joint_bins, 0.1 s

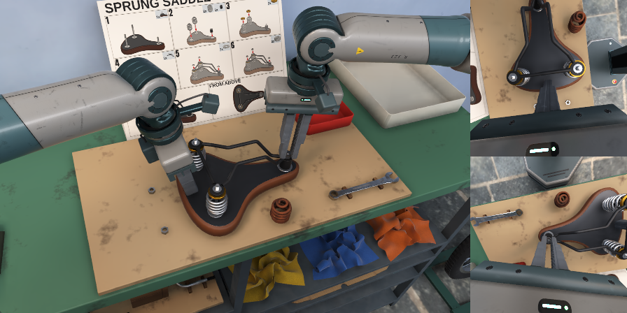R joints 107 34 -97 105 -76 89 -91, 579 -148 95, 0 0 -100, 33 94 0, 12. L joints 107 31 -103 105 108 -68 -19, 579 60 62, 0 -25 -97, -100 0 0, 0. Torso joints 590. Base. Camera 109 207 676, 61 -31 -73, -38 -92 8

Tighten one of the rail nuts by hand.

130 128 125 128 129 126 168 0 128 128 128 128 128 128 128 0 128 128 128 128
